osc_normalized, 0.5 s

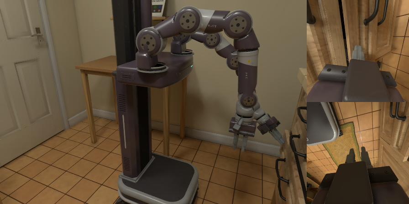R 429 -121 645, 0 0 -100, 100 -1 0, 22. L 620 164 558, 74 -28 -62, -58 22 -79, 0. Base. Camera 438 -946 1167, -41 83 -38, 90 44 -2

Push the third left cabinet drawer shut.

[0.000, 0.000, 0.000, 0.000, 0.000, 0.000, 0.53, 0.035, 0.000, 0.001, 0.000, 0.000, 0.000, 1.00, 0.000, 0.000, 0.000]
